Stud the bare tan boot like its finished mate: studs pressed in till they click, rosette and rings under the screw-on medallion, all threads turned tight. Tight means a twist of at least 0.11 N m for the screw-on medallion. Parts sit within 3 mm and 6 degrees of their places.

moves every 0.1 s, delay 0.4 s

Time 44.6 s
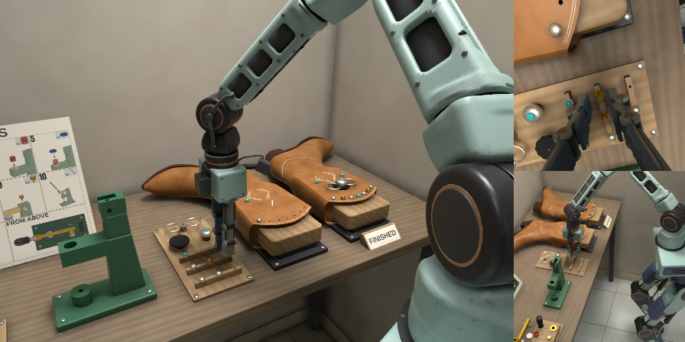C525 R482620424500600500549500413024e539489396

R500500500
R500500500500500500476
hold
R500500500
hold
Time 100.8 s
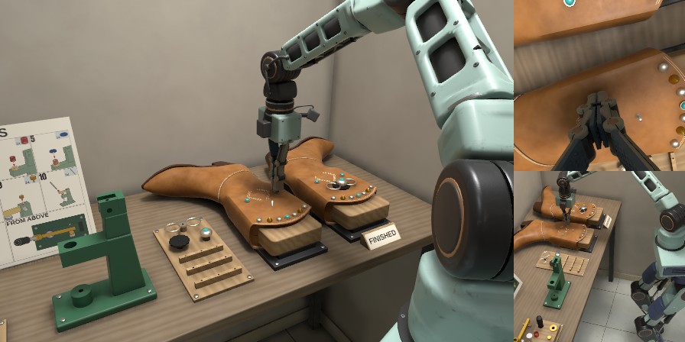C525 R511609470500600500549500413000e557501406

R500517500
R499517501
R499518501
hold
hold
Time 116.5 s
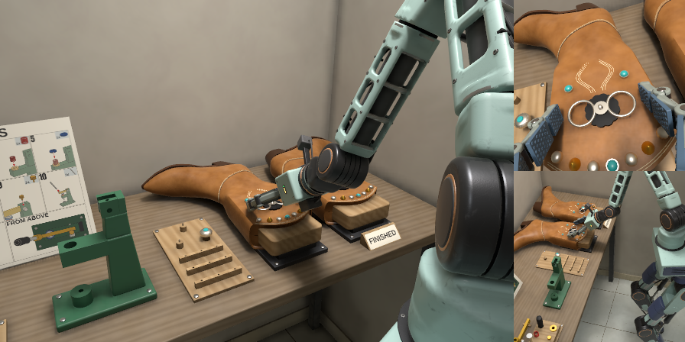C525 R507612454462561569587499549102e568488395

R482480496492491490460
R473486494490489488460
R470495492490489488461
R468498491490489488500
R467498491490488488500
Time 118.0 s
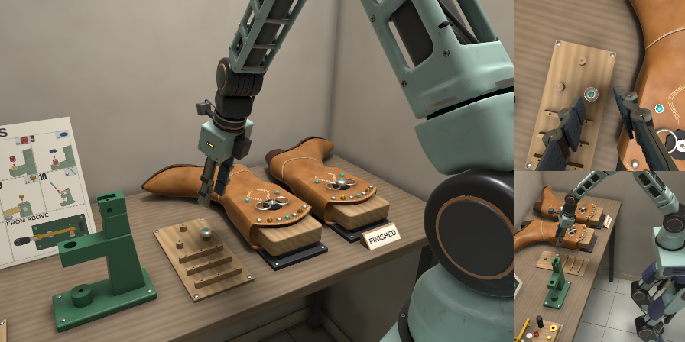C525 R473604446479595522553492585041e523477376

R499512501495493493500
hold
hold
R500500500
hold
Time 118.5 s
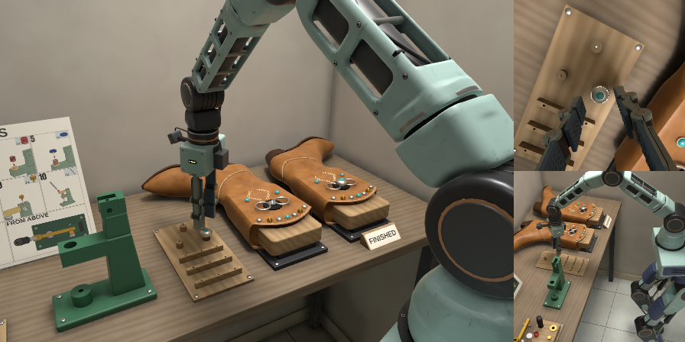C525 R469618446498600502532499595041e510494387

hold
R501511500
R501520500
R501517500
hold
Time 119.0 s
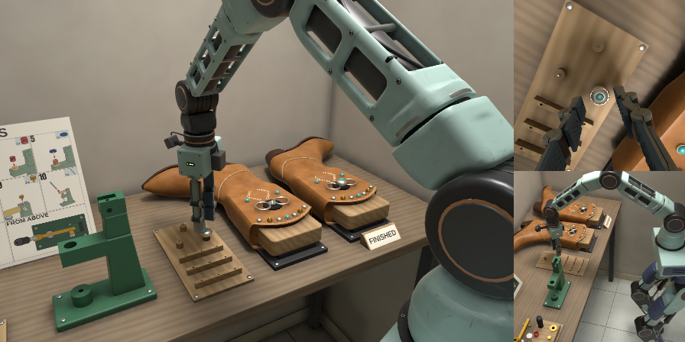C525 R469619446500600500530500595041e509496388

R501500500
R500500500500500500460
R500501500500500500460
R500500500500500500460
hold
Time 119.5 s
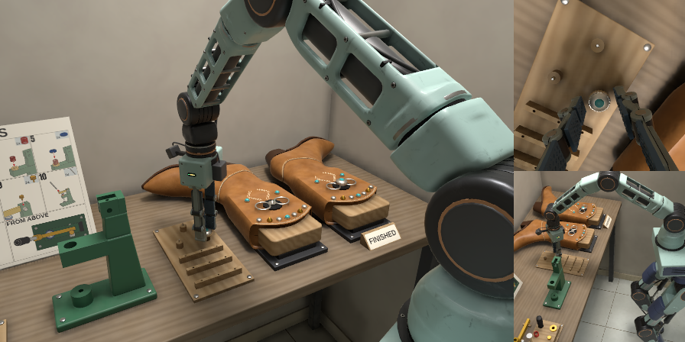C525 R469625446500600500530500595041e508499389

hold
hold
R500498500
R500490500
R500481500500499500500
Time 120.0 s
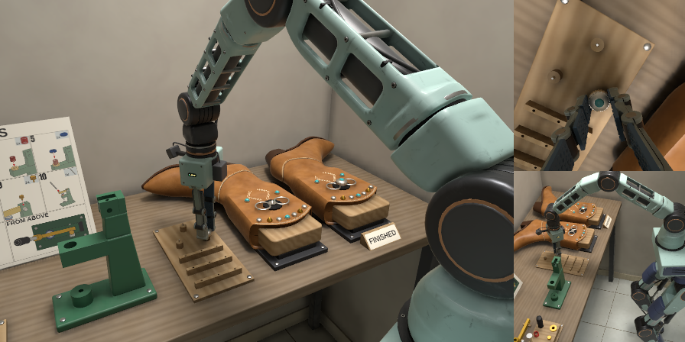C525 R469625446500600500530500595027e508499389

R500475500500492500500
R500472500499485500500
R502472500499481500500
R505473501500481500500e516486498
R511476503500481500500
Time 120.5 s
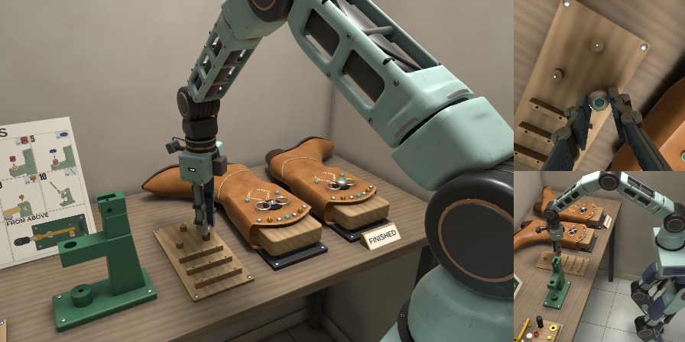C525 R469621446500600501530499596026e509497388

R518480504500481500500
R523488506500481500500
R525494507500482500500
R527498507500481499500
R528499507500481499500
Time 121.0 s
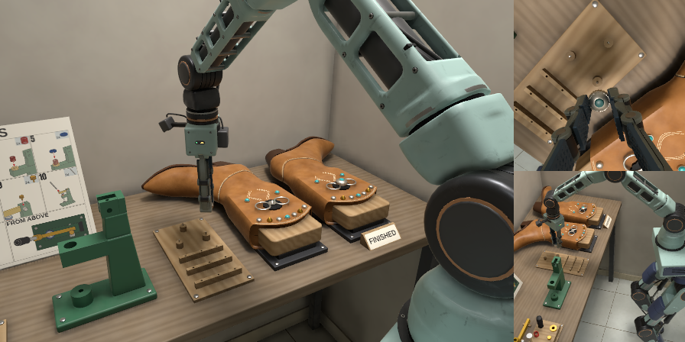C525 R472606447500600500497500600026e516489386

R528500507500481500500
R527500508500481500500
R527500507500482500500
R527500507500482500500
R528501507500481499500
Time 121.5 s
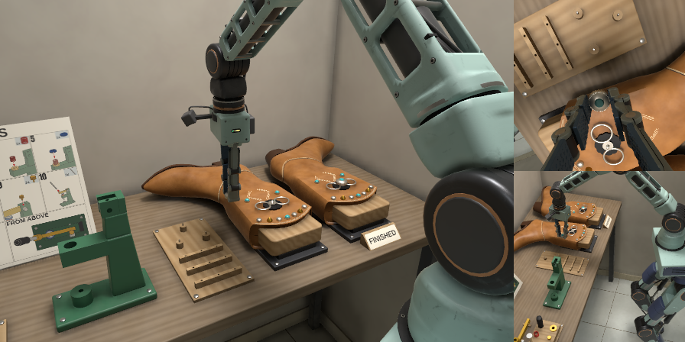C525 R486602450500600500462500592026e526485387

R526503507500481499500
R519506505500481500500e517503508
R513509503500482500500
R506507501500489500500
hold
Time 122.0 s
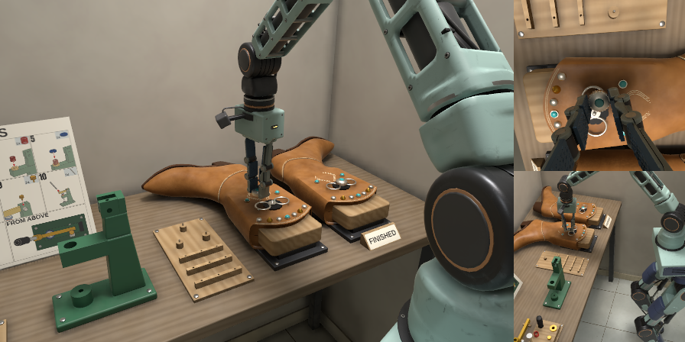C525 R501603454500600500432500573026e536483390

hold
R501502501
R502505502
R502506501
R501505500
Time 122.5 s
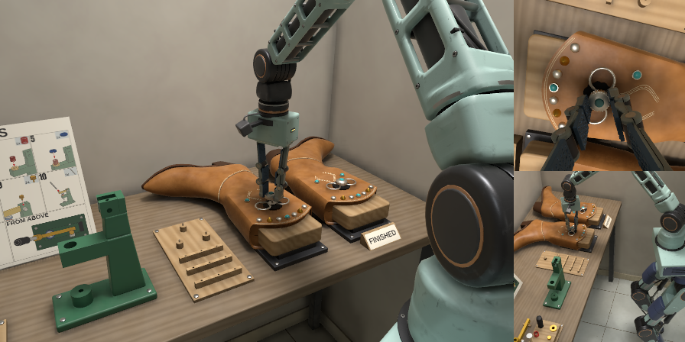C525 R507606455500600500416500555026e541484392

R500504499
R500504500
hold
hold
R499500501500519500500
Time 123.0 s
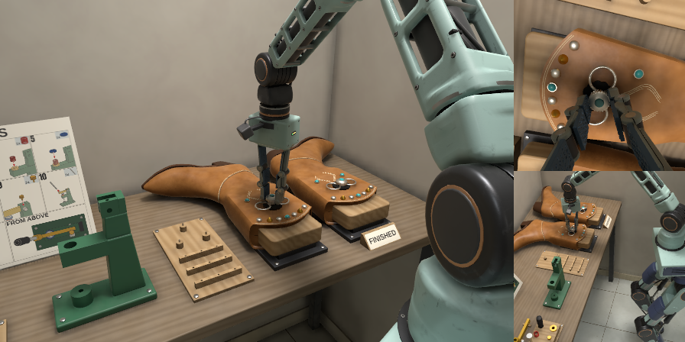C525 R507608456500600500416500555026e541485393

R499500501500538500500
R499500501500546500500
R499500501500546500500
R499500501500546500500e487499496
R499500501500547500500
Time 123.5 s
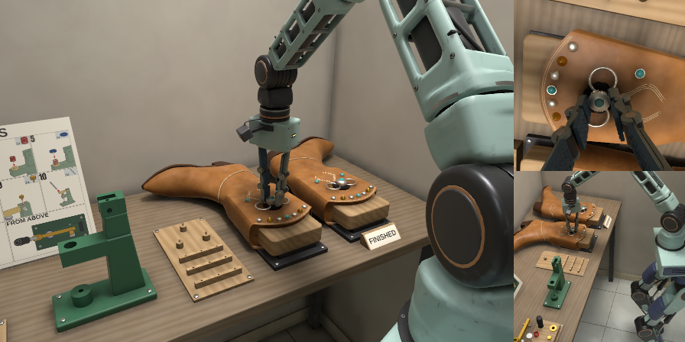C525 R507609455500600500423500564026e540486393

R499500501500547500500
R499500501500547500500
R498500501500547500500
R498500501500547501500
R498500501500546501500e490502496
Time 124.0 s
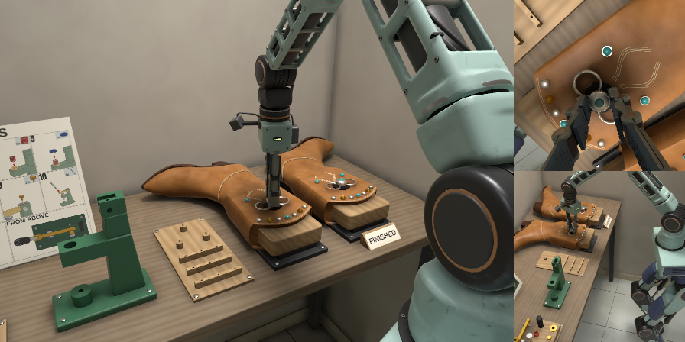C525 R507609455500600500498500600026e532485390

R498501501500543500511
R498500501500528500500
Re493501498
hold
R500500500500499501500
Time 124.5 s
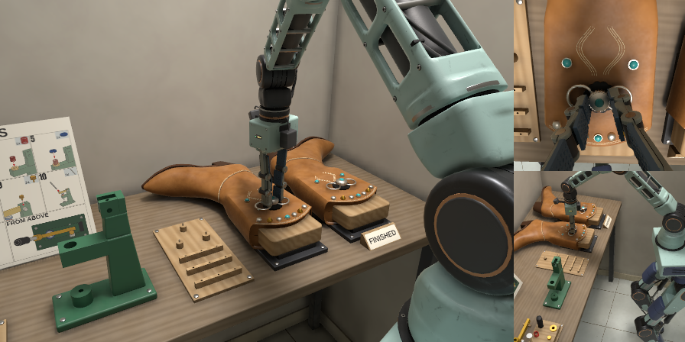C525 R507609455500600500575500566026e525485387

R501498500500492500500
R502496500500482500500
R501497500500468500500
R500500500500455500500
R500500500500449500500
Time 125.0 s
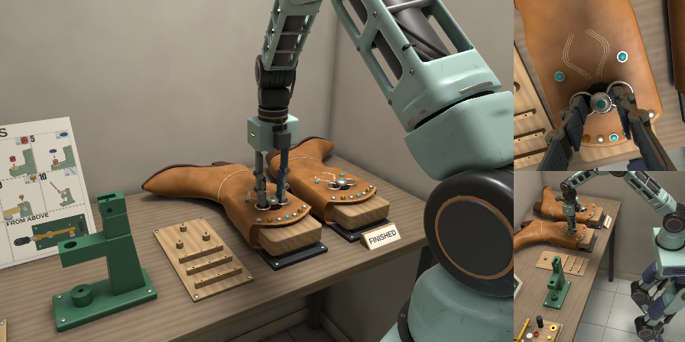C525 R507609456500600500589500546037e522486387

R500500500500448500500
R500500500500448500500
R500500500501448500500e518499506
R500500500501448500500
R501499500500449500500
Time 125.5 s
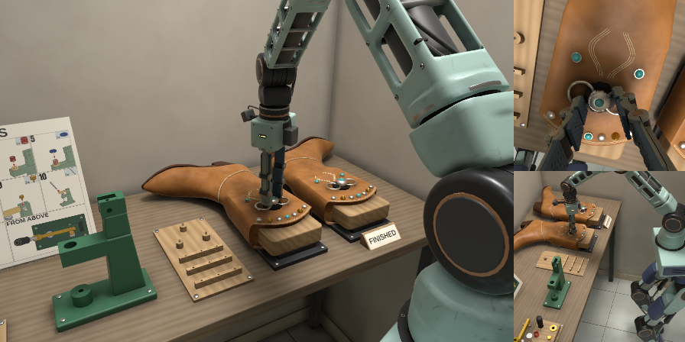C525 R507608456500600500542500591037e527485388

R500500500500449500500
R500500501500448500500
R500500500500448499500e517504507
R500500500500447499500
R501501500500448500500
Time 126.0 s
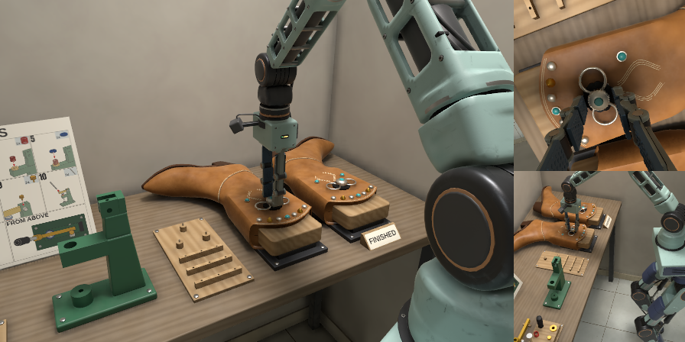C525 R507608455500600500457500590037e536485391

R500500500500449500500
R500500500500449500500
R500500500500448500500
R501500500500447500500
R501500500500448500500e517507508
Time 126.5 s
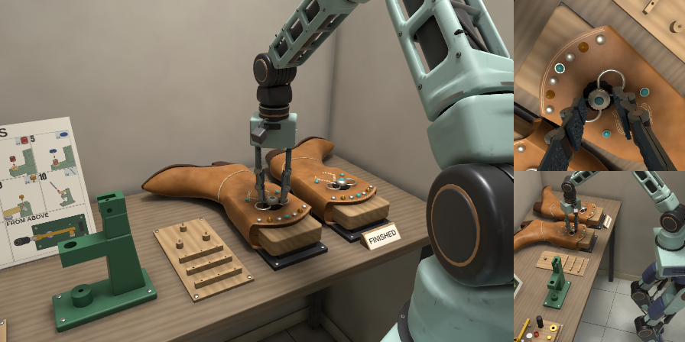C525 R507608456500600500400500504037e545486394

R500500500500448499500
R500501500500449499500
R499501500500448500500e516510507
R500500500500449500500
R501500500500449500500
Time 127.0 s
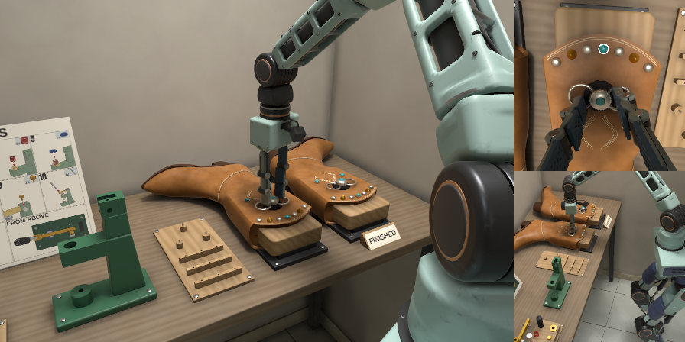C525 R507608456500600500441500419037e553489398

R500500499500449500500
R500500500500447500500e516512507
R500500500500448500500
R500501500500448500500
R500501500500451500500
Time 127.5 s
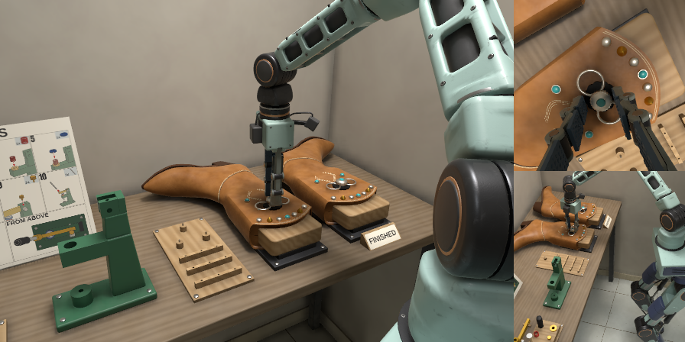C525 R507608456500600500533500406037e560494401

R500502500500462500500
R501503500500475500500
R500503500500487500500
Re502504502
hold
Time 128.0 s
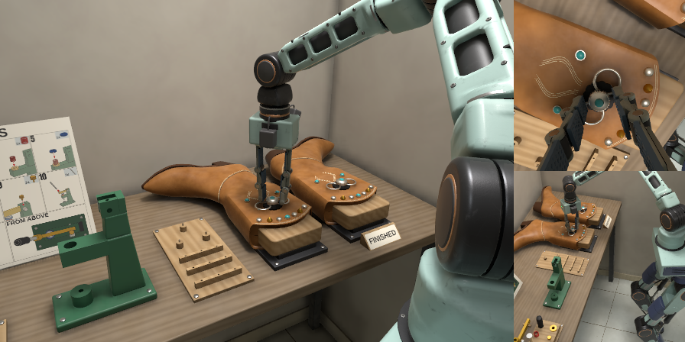C525 R507608456500600500597500474037e568500404

R500500500500501500463
hold
hold
hold
hold
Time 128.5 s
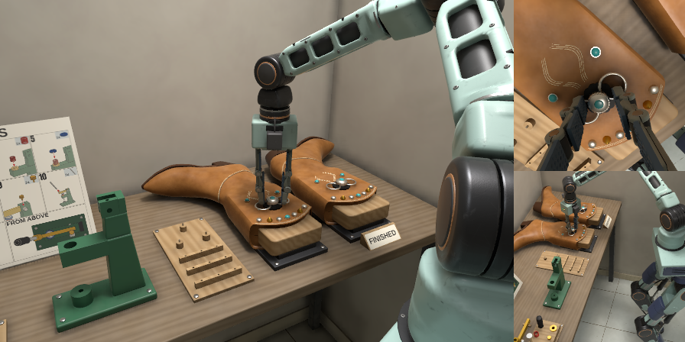C525 R507609456500600500600500498037e569502405

hold
hold
hold
R501500500500523500500
R501500500500546500500
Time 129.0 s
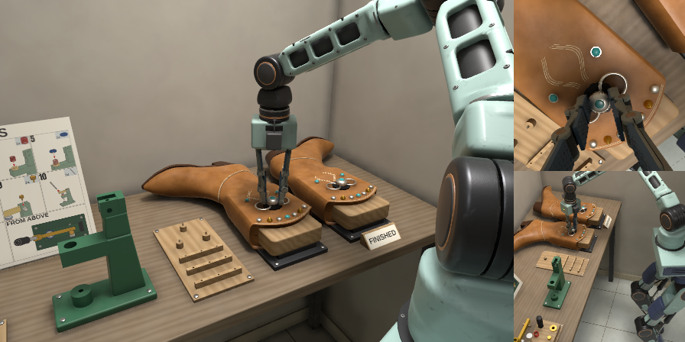C525 R507609456500600500600500497026e569502405

R501500500500554500500e488488494
R501500500500555500500
R501500500500555500500
R500499500500556499500e485489494
R500499501500554499500
R500499501500554500500
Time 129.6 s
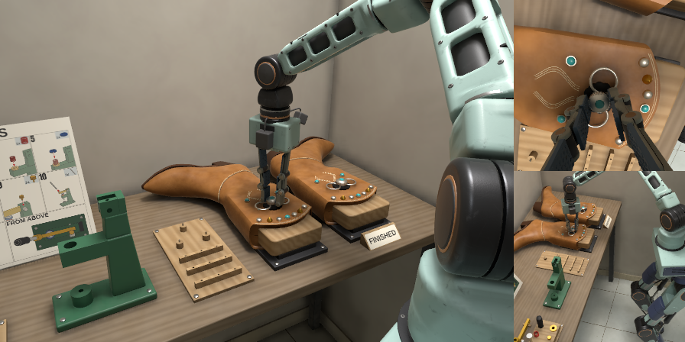C525 R507609456499600500579500438026e566498403

R500499501500555500500
R500499501500555500500
R500499501500556500500
R500499502500554500500e486494495
R500499502500554500500
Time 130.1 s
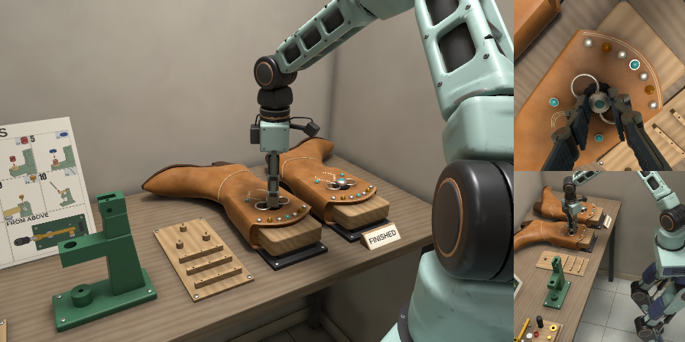C525 R507609455500600500487500401026e558492400

R500499502500555500500
R500499502501555500500
R500499502501554500500
R500499502501554500500
R500499502501555500500e486496494
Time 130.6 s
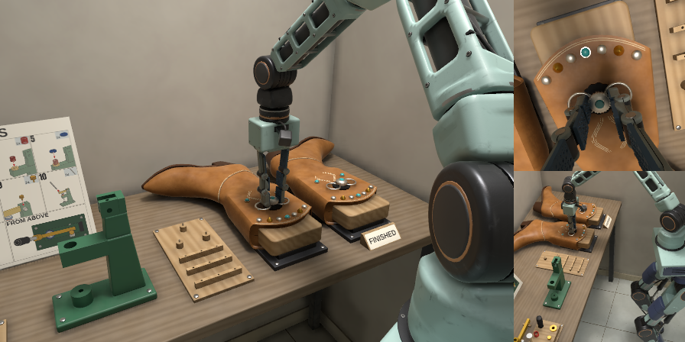C525 R507609455500600499408500461026e549488397

R500499502500555500500
R501499502500556500500
R501499502501555500500
R501499502501555499500
R501499501500555499500
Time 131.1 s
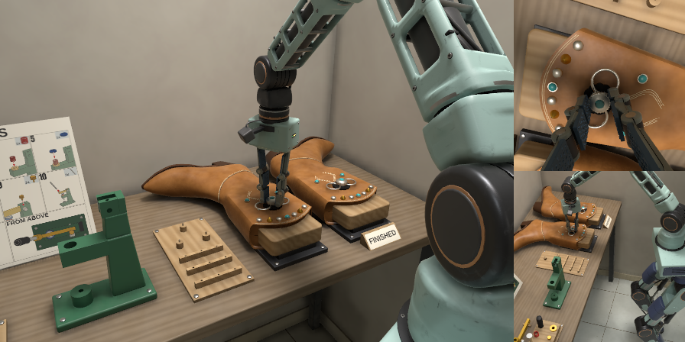C525 R507609455500600499419500559026e540486393

R501499501500555500500
R501499501500555500500e486500494
R501499501500555500500
R500499501500555500500
R500499500500552500510
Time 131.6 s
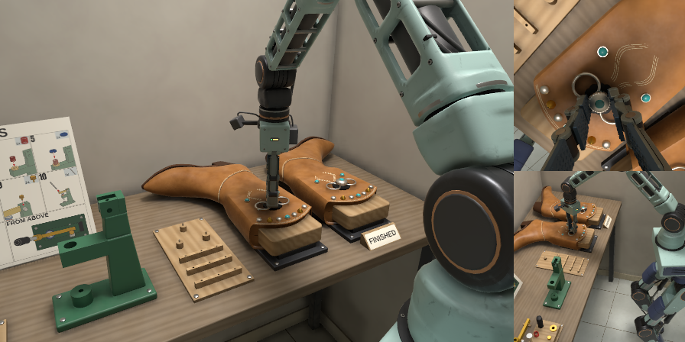C525 R507609455500600500509500600026e531485390

R500499500500532500500
R500499500499511500500
hold
hold
hold
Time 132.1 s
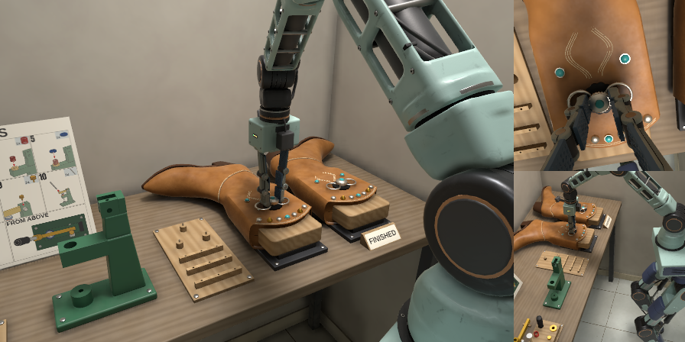C525 R507609456500600501587500549029e522485386

hold
R499498499500492499500
R498496498501482499500
R498496499501467500500e513496502
R501499500500455500500
R501500501500449500500
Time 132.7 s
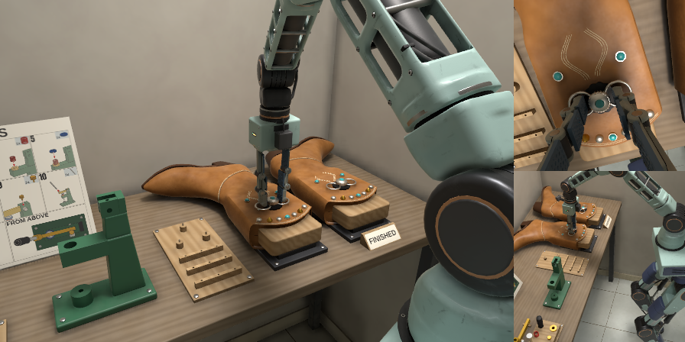C525 R507609456500600500589500545036e522486386

R500500500500449500500
R500500500500449500500
R500500500500448500500
R500500500500447500500e518500507
R500500500500447500500
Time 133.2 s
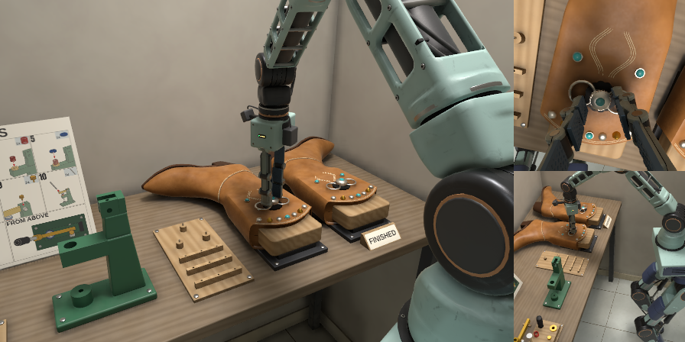C525 R507608455500600500542500591036e527484388

R501500501500448500500
R500500500500448500500
R500500500500449500500
R500500500500448500500e517503507
R500500500500447500500
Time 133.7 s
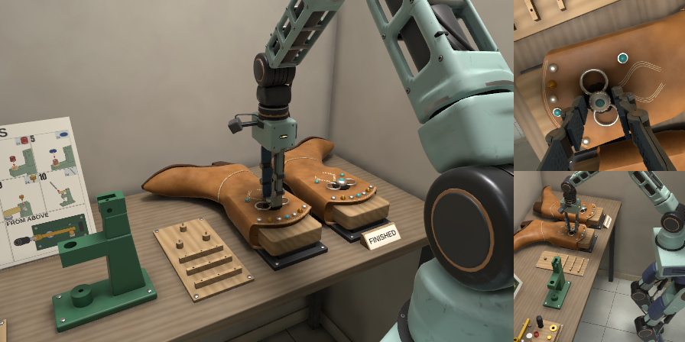C525 R507608455500600500449500586036e536484391

R501500500500448500500
R500500500500448500500
R500500500500447500500e517506507
R500500500500448499500
R501501500500449500500
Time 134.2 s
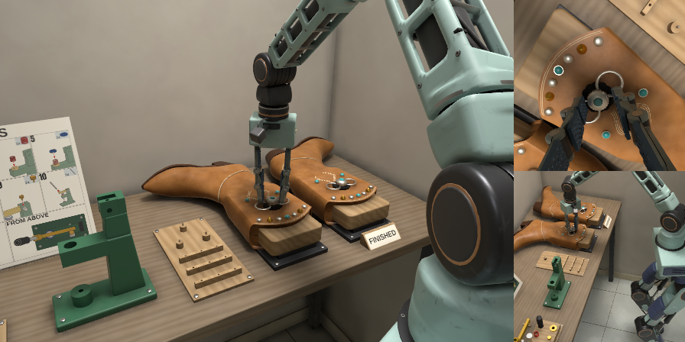C525 R507607455500600500400500506036e544486394

R500500500500448500500
R501500499500447500500e517508506
R500500500500447500500
R500501500500448500500
R499500500500448500500
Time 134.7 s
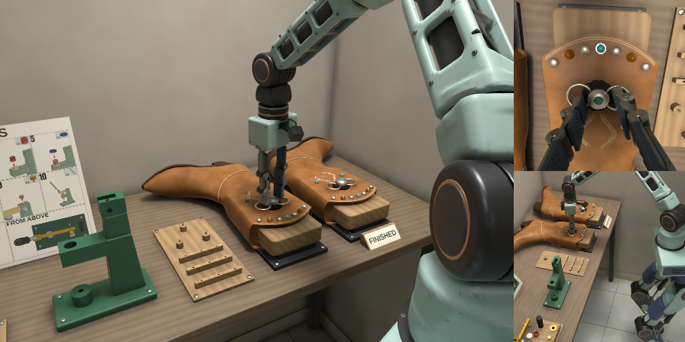C525 R507607455500600500440500420036e552489398

R500500499500449500500e516511507
R500500500500448500500
R501501500500448500500
R500500500501449500500
R500501500500451500500
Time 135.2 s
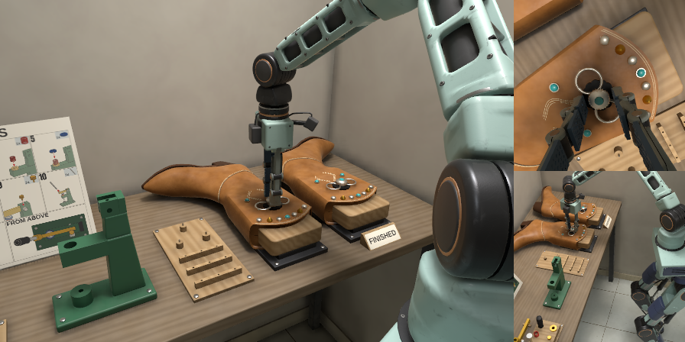C525 R507607455500600500534500406036e560493401

R500502500500461500500e510512506
R500504500500475500500
R500502500500488500500
hold
R500500500500500500500
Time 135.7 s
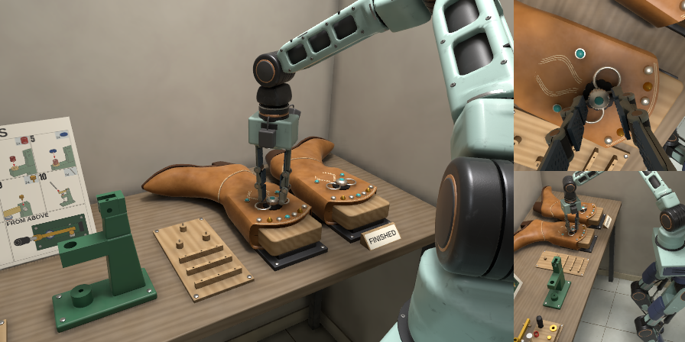C525 R507607455500600500597500474036e567499404

R500500500500500500464
hold
hold
hold
hold
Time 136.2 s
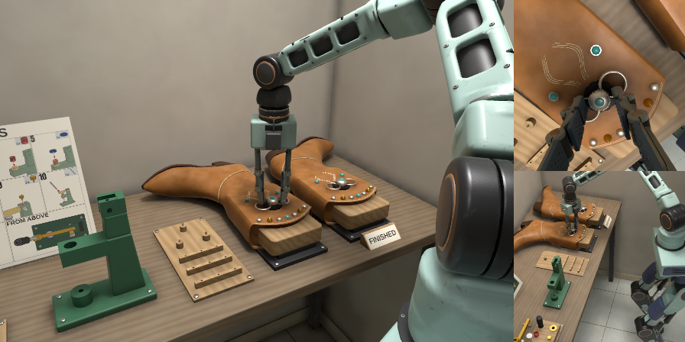C525 R507608455500600500600500497036e569502405

hold
hold
hold
R500500500500523500500
R500500500500546500500
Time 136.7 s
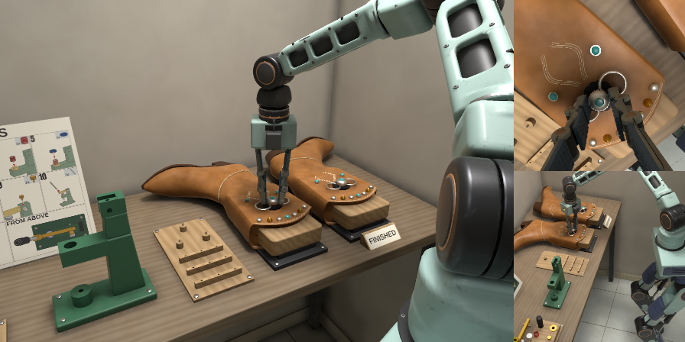C525 R507608455500600500600500497026e569502405

R500500500500555500500e488488494
R500500500500555500500
R500500500500555500500
R500500500500556500500
R500500500500555500500e486489494
R500500500500555500500
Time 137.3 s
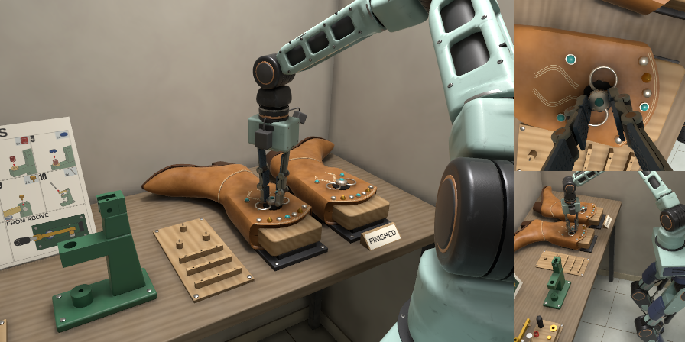C525 R507608455500600500578500438026e565498403

R500500499500556500500
R500500499500555500500e485492493
R499500499500554500500
R499500499500555500500
R499500499499556500500
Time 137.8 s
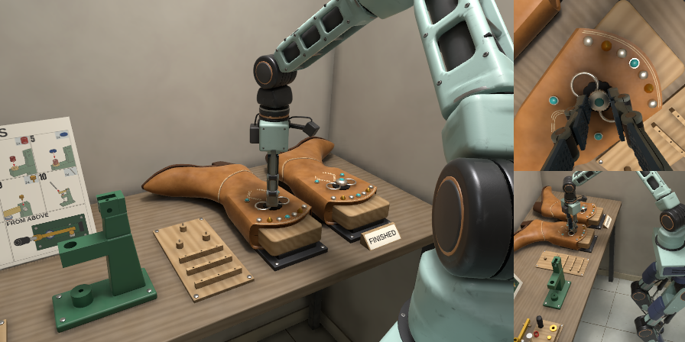C525 R507609455500600500486500401026e557492400

R499500499499555500500e485495495
R499500499500555500500
R499500499500554500500
R499500499500555501500
R498500499500555501500
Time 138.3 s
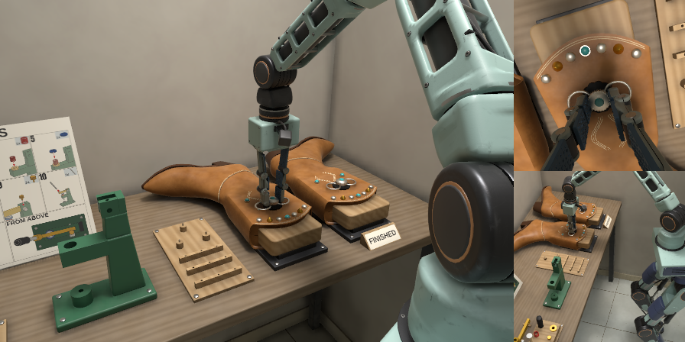C525 R507609455500600500408500461026e548488396

R498500499500554501500e486498494
R498500499500554501500
R498500499500556501500
R498500499500555500500
R497500499500555500500
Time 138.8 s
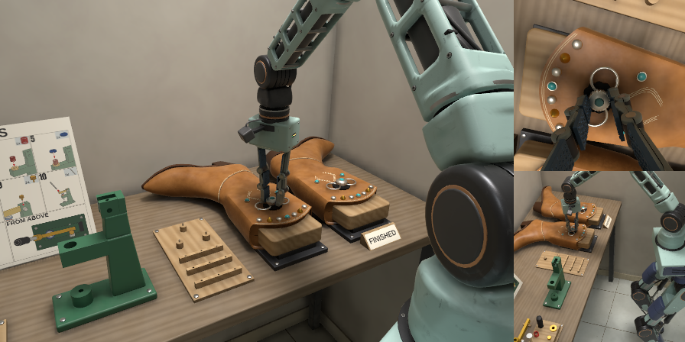C525 R507609455500600500419500559026e539485393

R497500499500554501500e486500495
R497500499500555501500
R497500499499554501500
R497500499499555500500
R497500499499551500510
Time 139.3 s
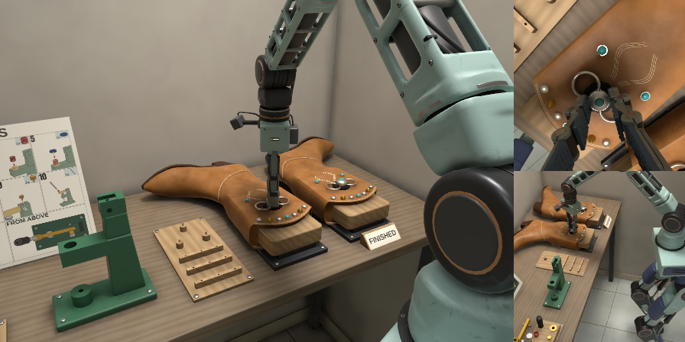C525 R508609455500600500510500600026e531485389

R497500500500533501500
hold
R501500499500501500500
hold
R500500500
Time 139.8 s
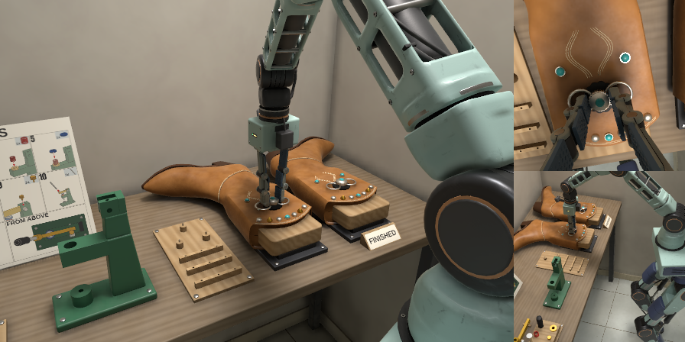C525 R507609455500600500588500548032e522486386

hold
hold
hold
R500498500500492500500
R500496500500481500500
R500497500500467500500
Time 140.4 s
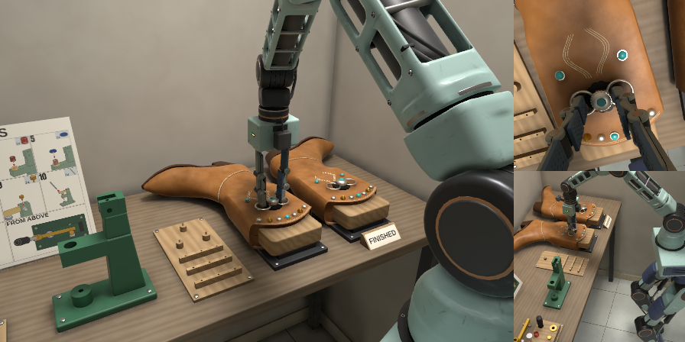C525 R507609455500600500589500545037e521486386

R500499500500455499500
R500500500500449500500
R500500500500448500500
R501500500501447500500
R500500500501447500500
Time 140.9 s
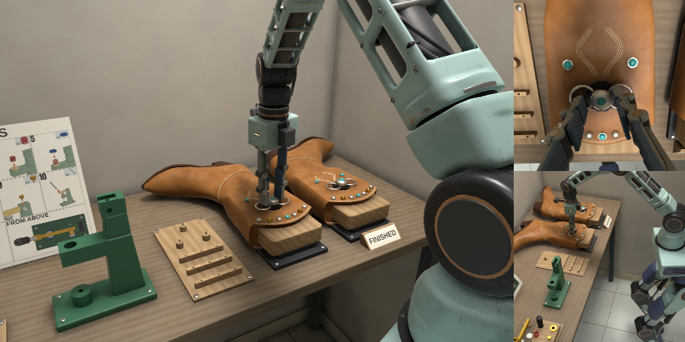C525 R507608455500600500567500574037e523485386

R500500500500448500500e518500507
R500500500500449500500
R501500501500448500500
R500500500500449500500
R500500500500448500500
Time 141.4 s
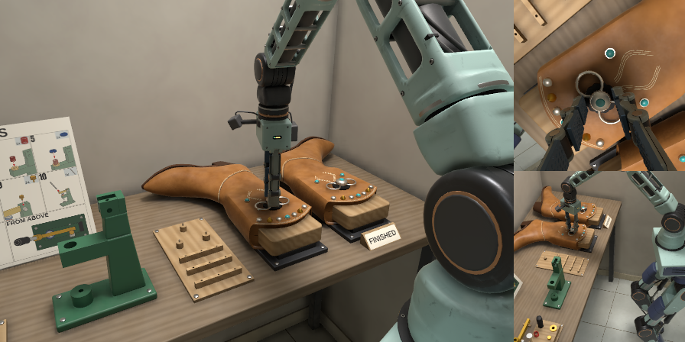C525 R507608455500600500476500597037e531484389

R500500500500448499500e517503507
R500500500500448499500
R500500500500449500500
R500500500500449500500
R501500500500448500500
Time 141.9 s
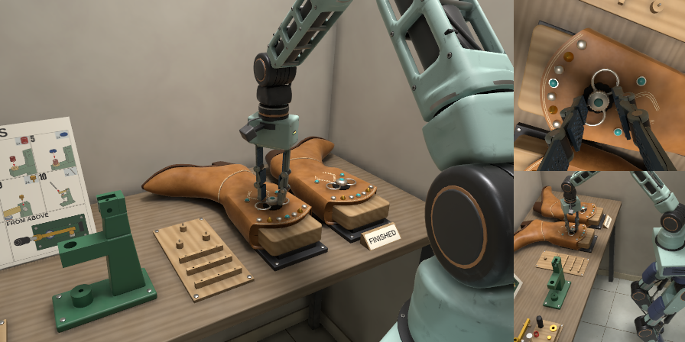C525 R507607455500600500406500534037e539485392

R500500500500449500500
R500501500500449500500
R500501500500449500500e517508507
R500500500500447500500
R501500500500448499500
